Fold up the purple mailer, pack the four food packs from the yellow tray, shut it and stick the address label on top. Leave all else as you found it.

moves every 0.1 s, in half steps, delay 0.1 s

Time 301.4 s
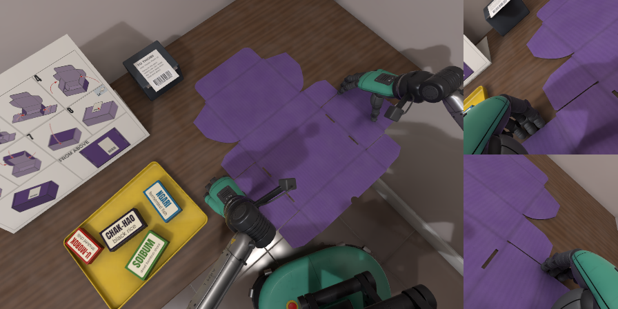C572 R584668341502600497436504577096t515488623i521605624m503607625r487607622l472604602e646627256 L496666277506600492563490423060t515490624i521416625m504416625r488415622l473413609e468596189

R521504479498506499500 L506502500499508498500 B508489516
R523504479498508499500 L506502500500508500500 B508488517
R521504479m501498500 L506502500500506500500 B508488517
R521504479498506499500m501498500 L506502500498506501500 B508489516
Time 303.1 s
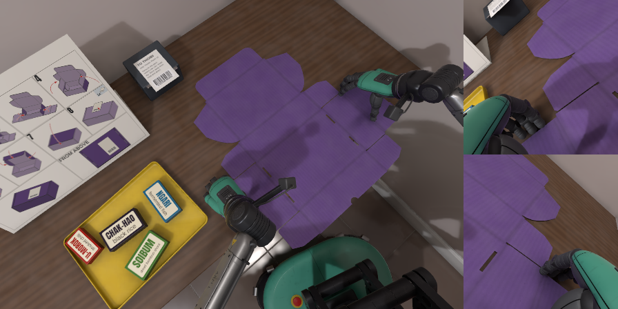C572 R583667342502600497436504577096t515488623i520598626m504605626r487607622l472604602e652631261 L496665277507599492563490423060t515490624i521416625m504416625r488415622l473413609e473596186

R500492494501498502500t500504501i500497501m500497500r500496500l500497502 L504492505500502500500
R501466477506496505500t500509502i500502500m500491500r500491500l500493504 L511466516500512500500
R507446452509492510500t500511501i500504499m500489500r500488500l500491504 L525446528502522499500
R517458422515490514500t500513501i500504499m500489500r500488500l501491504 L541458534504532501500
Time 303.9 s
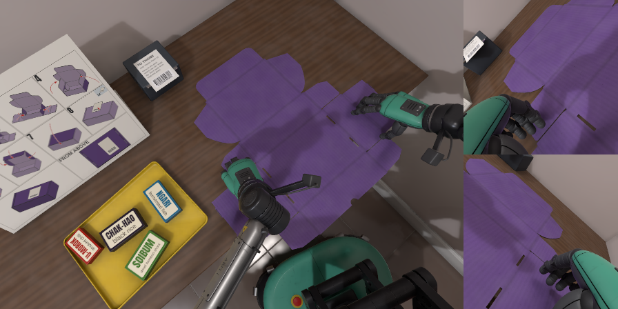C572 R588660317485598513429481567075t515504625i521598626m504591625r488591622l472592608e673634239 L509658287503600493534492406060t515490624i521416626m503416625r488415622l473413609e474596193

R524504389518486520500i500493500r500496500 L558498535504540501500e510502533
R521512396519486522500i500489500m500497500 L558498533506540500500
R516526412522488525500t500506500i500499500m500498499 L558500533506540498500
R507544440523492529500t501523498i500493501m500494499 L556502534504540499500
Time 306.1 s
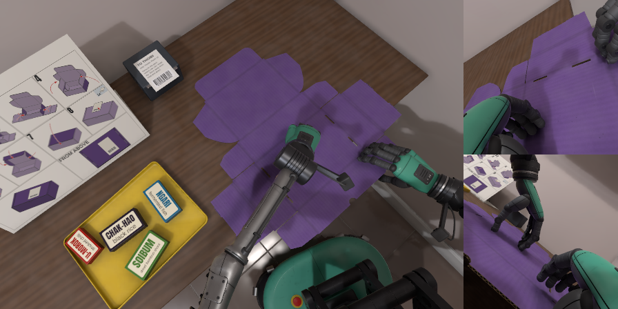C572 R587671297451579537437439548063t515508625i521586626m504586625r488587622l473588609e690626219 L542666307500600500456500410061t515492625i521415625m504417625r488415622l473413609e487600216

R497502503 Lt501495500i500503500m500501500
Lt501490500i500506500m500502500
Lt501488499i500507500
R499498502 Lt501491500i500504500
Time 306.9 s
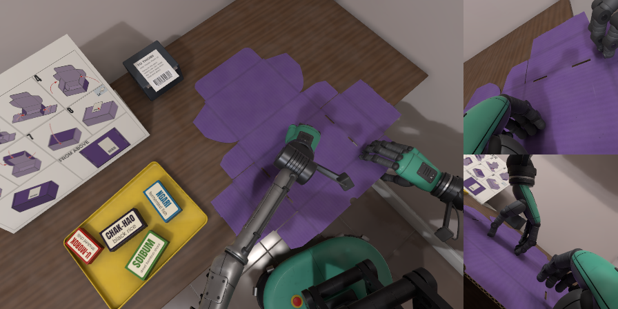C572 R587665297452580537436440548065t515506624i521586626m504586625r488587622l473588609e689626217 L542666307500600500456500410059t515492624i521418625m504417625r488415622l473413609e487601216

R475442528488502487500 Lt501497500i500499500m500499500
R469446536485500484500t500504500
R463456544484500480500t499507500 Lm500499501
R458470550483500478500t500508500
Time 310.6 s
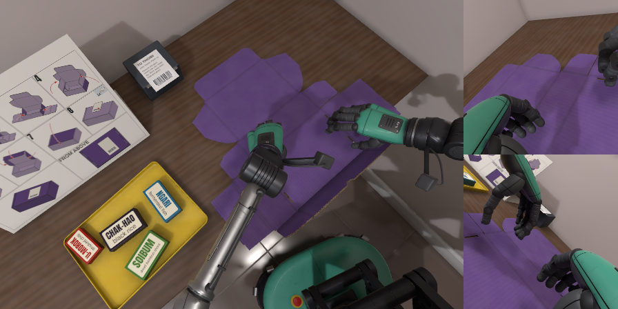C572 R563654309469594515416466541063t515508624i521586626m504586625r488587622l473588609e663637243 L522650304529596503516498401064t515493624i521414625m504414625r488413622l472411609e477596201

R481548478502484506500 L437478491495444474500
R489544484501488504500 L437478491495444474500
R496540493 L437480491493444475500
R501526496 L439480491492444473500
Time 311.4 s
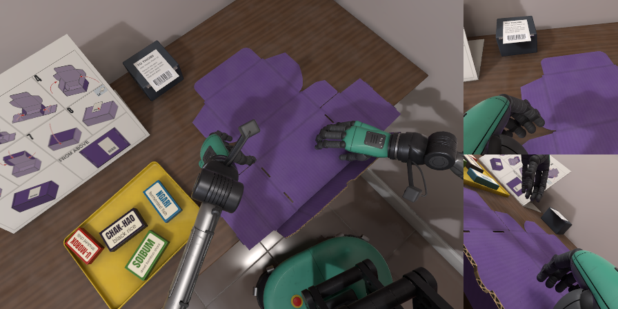C572 R561664305465593513413463533062t514509624i521586626m504586625r488587622l473588609e665636242 L499642302551582527574475438064t515493624i521414625m504414625r488413622l472411609e473594190

R500506500 L447492509493444475500
R500508500t501497500 L451498517492444473500
R500512500501500502500 L454502522493442475500
R501516498t502496500 L457506529495442474500
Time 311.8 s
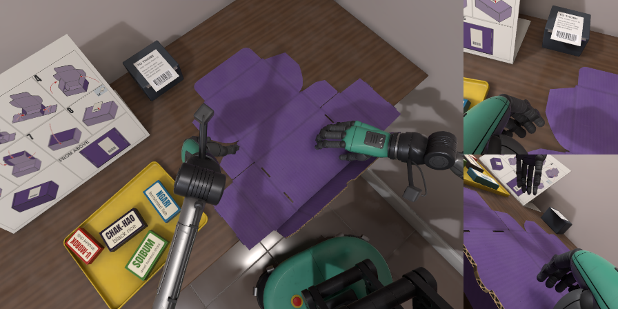C572 R561664305465593514413463533062t514509624i521586626m504586625r488587622l473588609e665637242 L488640305551573546586455476064t515493624i521414625m504414625r488413622l472411609e474595192

R501520498499500502500 L458508535495444474500
R501522498499500502500 L460512541495444474500
R501520498t502495501 L463514544493444475500e523506556
R502518499501500502500 L464516546493444475500e526502559
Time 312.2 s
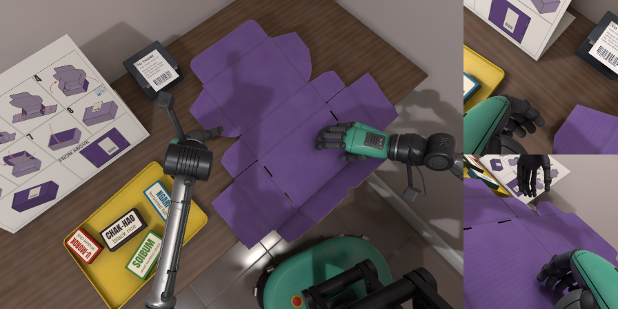C572 R561665305464592514414462533061t514510624i521586626m504586625r488587622l473588609e666637241 L479642313542567561579440511064t515493624i521414625m504414625r488413622l472411609e478597201

Rt503494501 L465514544493448477500
R500518500 L477512530495464485500
Rt503493500
Rt503492500
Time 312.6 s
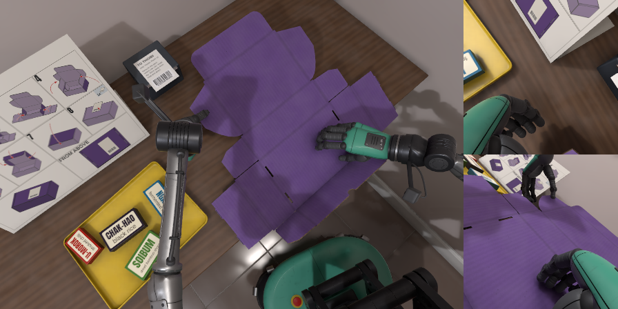C572 R561665305464592514414461533061t514510625i521586626m504586625r488587622l473588609e666636241 L474644319533564569566432532064t515493624i521414625m504414625r488413622l472411609e482597210

hold
Rt503491500
Rt504491500m500501501
hold
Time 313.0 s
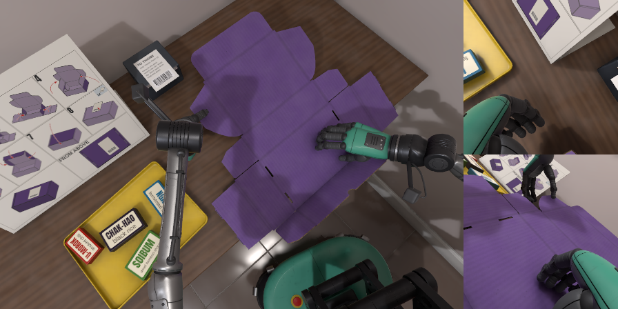C572 R561665305464592514414461533061t514510625i521586626m504586625r488587622l473588609e666636241 L474644319533564569566432532064t515493624i521414625m504414625r488413622l472411609e481597210

Rt504490500 L497502503
hold
hold
Rt504489499m500500499 L501502502
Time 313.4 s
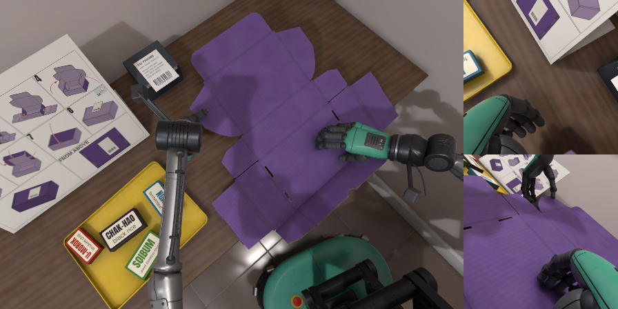C572 R561665305464592514414461533062t515510625i521586626m504586626r488587622l473588609e666636241 L474644319533564569566432532064t515493624i521414625m504414625r488413622l472411609e482597210

hold
Rt504489499
L502502499507502496500
Rt504490500 L505500494517506489500
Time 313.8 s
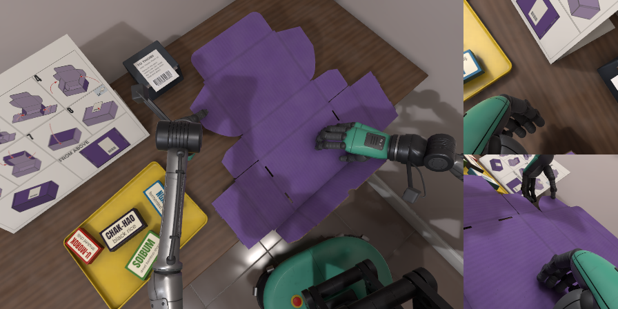C572 R561665305464592514414461533064t515508624i521586626m504586625r488587622l473588609e666636241 L474644319534563570566431530064t515493624i521414625m504414625r488413622l472411609e481598209

L505500488526510482500
L504500486530512481500
Rt502491500 L507500490530512481500
Rt501495500 L510500493530512481500
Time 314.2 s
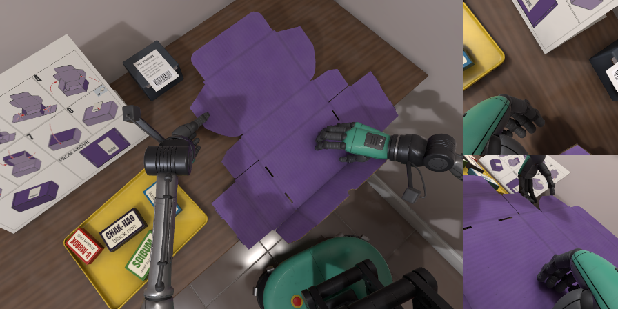C572 R561665305464592514414461533065t516506624i521586626m504586625r488587622l473588609e666636241 L476643317544546577559421514064t515493624i521414625m504414625r488413622l472411609e479600201

Rt499505500i500497500m500499500 L513500500529512477500
Rt499512500i500494500m500497500 L514500506526512476500
Rt500515499i500493499m500496500 L517500514524512476500
Rt500511500i500497500m500497500 L518500520524512476500
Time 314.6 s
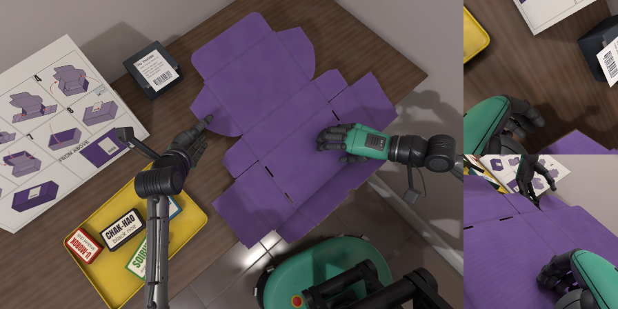C572 R562665304464592514414462533058t515510624i521580625m504585625r488587622l473588609e666636241 L480641318558521579545411490064t515493624i521414625m504414625r488413622l472411609e479605194

Rt500506500i500502500m500499500 L524500524524514476500
Rt500504500 L526496526525514478500
R498512509496500495500t500502500i500503500m500501500 L529490529528514481500
R504512520493500483500t500502500i500503500 L533486528531514485500
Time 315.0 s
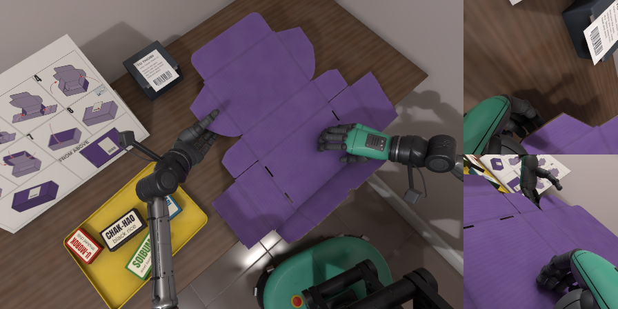C572 R562665305465593514414462533058t515510624i521582625m504583625r488587622l473588609e666636241 L485640322566500575531409473064t515493624i521414625m504414625r488413622l472411609e483610196

R507508531488500472500t499500500 L528488523526510490500
R513508536486500467500m500501501 L514494513
R511510530485500465500i500501500 L504496505504502499500
R505514517485500465500t499498500 L501498502i500501500
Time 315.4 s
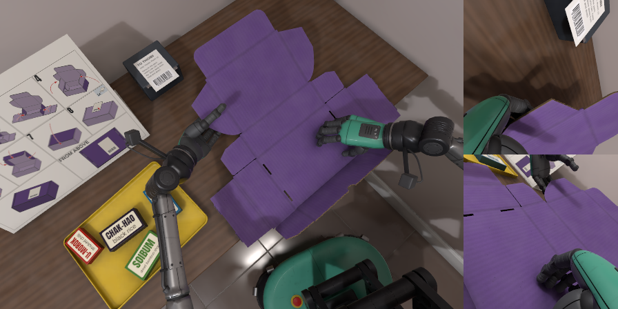C572 R564666310486599505408485535059t515511624i521584625m505585624r488587622l473588609e660635251 L489637325570486570524412459065t515493624i521413625m504412626r488412622l472411609e488615200

R501522510485500463500t500497500i500501500m499501501
R500528506485502463500i500501500m498501501 Lr500502500
R501528504488502468500 Lm501502499
R504524501492502479500m498501501 Lr500503500
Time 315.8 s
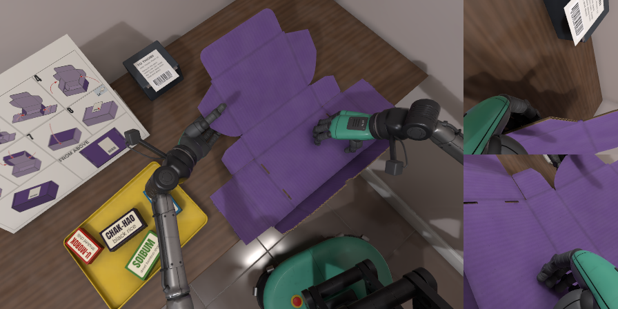C572 R563667311506600498407506535062t515508624i521585625m504585624r488587622l473588609e652632259 L489637325570485570523412458065t515493624i521414625m504414625r487411622l472410609e488615200

Ri500502501m499501502 Lm500501500l500502501
Lm500500501r500503500
Rm499502502 Lr500503500
Ll501503501
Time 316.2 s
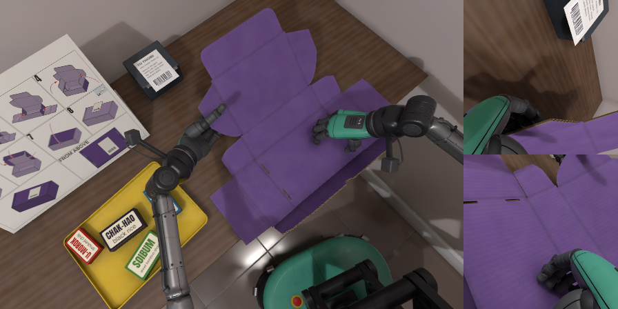C572 R563666311507600497407508535062t515508624i521584625m504585625r488587622l473588609e651632260 L489637325570486570523412458064t515493624i521414625m504414626r487413622l472410609e488615200

L502508501504500505500
R508526500i500503500 L507520496515502514500l501502500e504514484
L513520488522504525500e505518476
Ri501504501m499503502 L517502480521508529500l500502500
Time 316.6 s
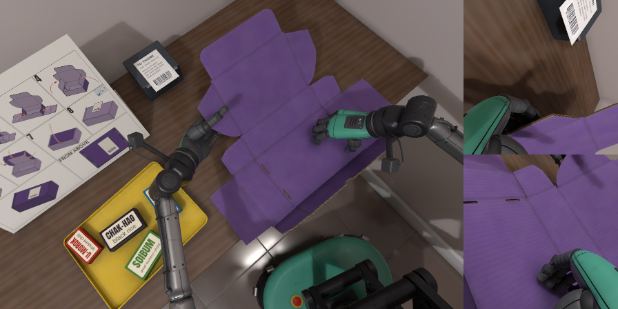C572 R563666311507600497407508535062t515508624i521584625m504585625r488587622l473588609e651632260 L490639324572486567531419450064t515493624i521414625m504414626r487414622l474414610e489617198

L520478477520512532500l499498499
L523468472518516532500m499500499l498496499
Ri500505500 L524464470513516531500l498495498
Rm498503501 L528462467510516533500l498496498
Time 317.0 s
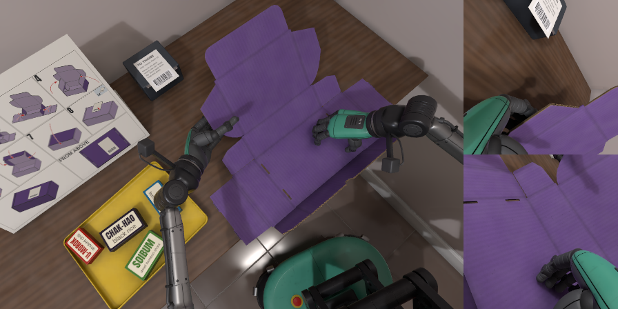C572 R563666311507600497407508535062t515508624i521585626m504585626r488587622l473588609e651632260 L495634318581495559542434437065t515493624i521413625m504413625r487414622l473413610e487617191

L530460462508518533500m500501500r501501500l498496498
L532460459506518534500l499500499
L535462456504516534500l500500499
Ri501505499m499504501 L540466453501516533500l500499498
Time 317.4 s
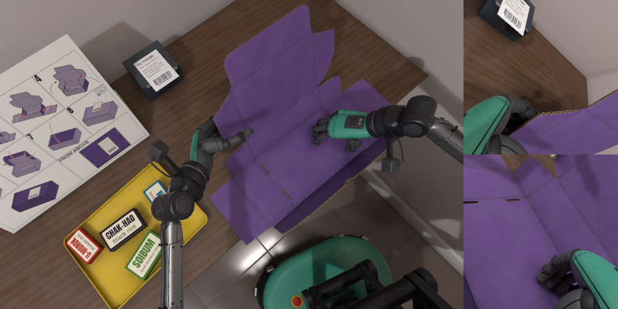C572 R563666311507600497407508535062t515508624i521585626m504586625r488587622l473588609e651632260 L501627310585511551548447430065t515493624i521414625m504413625r488413622l472413610e483613185

L544470450497514532500l499494497
Ri501506499 L547476447494512531500r500501500l499494497
Ri501505500 L548480444493510527500l499497499
L550486444491508526500r499503500l501503501
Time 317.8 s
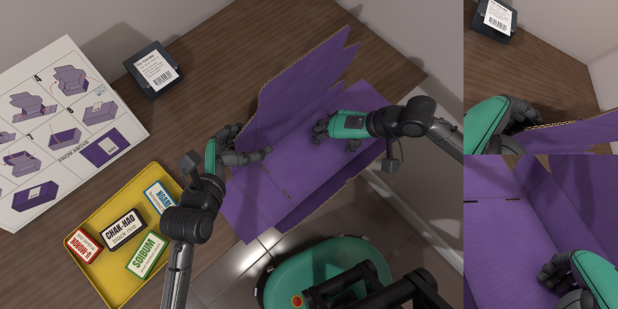C572 R563667311507600497407508535063t515508624i521586625m504586625r488587622l473588609e651632260 L511622297584533543554458427065t515493624i521414625m504414625r488411622l472408607e476603174

L550492444488506524500l501504502
Ri501505501 L553500445483504522500r500504500l501504502
Rm498503502 L550506444482504516500l500502501
L548512444481506514500
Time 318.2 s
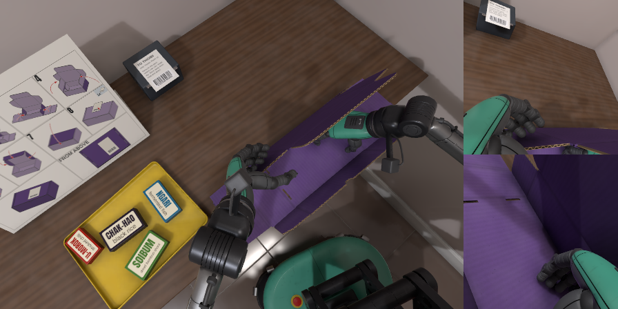C572 R563666311507600497407508535063t515508624i521586625m504586625r488587622l473588609e651632260 L522622285579549537558460429065t515493624i521414625m504414625r488414622l473411609e473596168

Ri501506500m498503502 L535516456484506511500r500502499
L517510480
L505506496l500499500
Lr498506500
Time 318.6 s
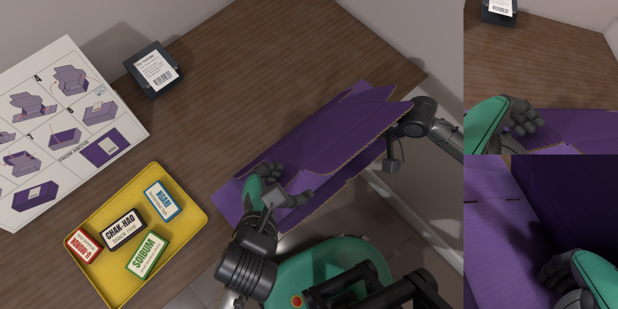C572 R563666311507600497407507536063t515508624i521586625m504586625r488587622l473588609e651632259 L526624279576556532559459431065t515493624i521414625m504414625r489411621l472411609e473594167

hold
Lr498507501
hold
hold
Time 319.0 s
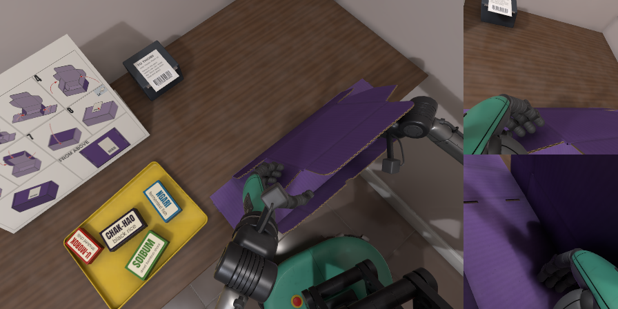C572 R563666311507600497407507536063t515508624i521586625m504586625r488587622l473588609e651632259 L526624279577556532559459430065t515493624i521414625m504414625r487412622l472411609e473594167

L488512529506496507500t500505500i500495500m500495500r499501501l500496499e503512516
L475520555515492516500t500509500i500490500m500490500r499495500l500492497
L468528570519490523500r500492500
L470536569520488525500t500505500r500491500
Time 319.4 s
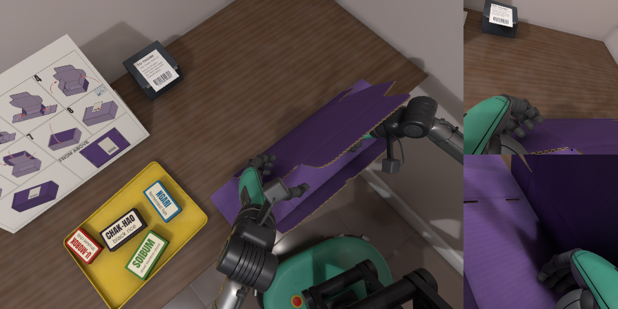C572 R563666311507600497407508535063t515508624i521586625m504586625r488587622l473588609e651632259 L523626285571559538564468430078t515499624i521406625m504406625r486410622l472405607e473596169

L478550561516482527500r500494500
L487564550514480525500r500496500
L492570538513486523500
L494572529513498523500r501501500
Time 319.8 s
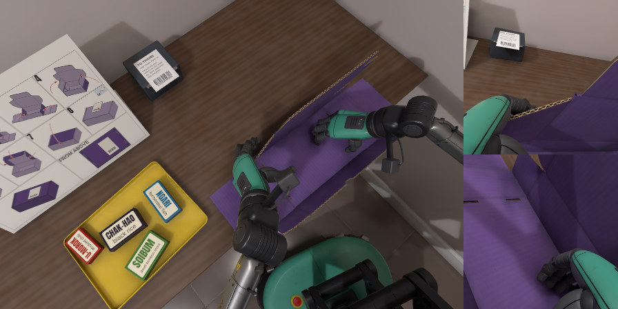C572 R563666311507600497407508535063t515508624i521586625m504586625r488587622l473588609e651632260 L518637296554566553576490435084t515503624i521404625m504404625r487401622l472403606e480610176

L489564518512516519500
L488552510511530516500
Ri502506500m499503502 L483542505510536514500
Rm499503503 L484536503510536514500
